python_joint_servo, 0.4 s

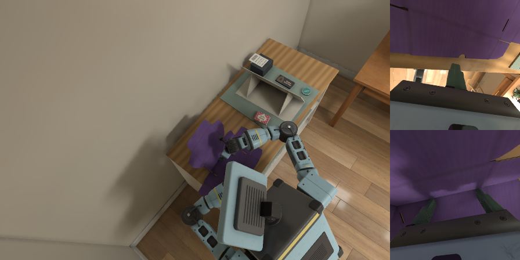R joints 115 38 -83 104 69 -82 55, 578 -154 17, 32 7 -94, 20 -98 0, 96. L joints 114 6 -85 117 70 -76 123, 347 -126 33, 9 -42 -90, 19 -88 43, 0. Torso joints 320. Base. Camera 122 207 1562, 41 -20 -89, -68 -72 -16
right.servo_j([2.008, 0.664, -1.455, 1.812, 1.205, -1.430, 0.952])
right.gripper.move(0.096)
left.servo_j([1.991, 0.102, -1.488, 2.045, 1.226, -1.330, 2.155])
left.gripper.move(0.000)
torso.move(0.320)
base.move(0.000, 0.000, 0.000)

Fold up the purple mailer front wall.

right.servo_j([1.989, 0.663, -1.468, 1.802, 1.205, -1.420, 0.953])
left.servo_j([1.989, 0.102, -1.490, 2.045, 1.223, -1.329, 2.155])
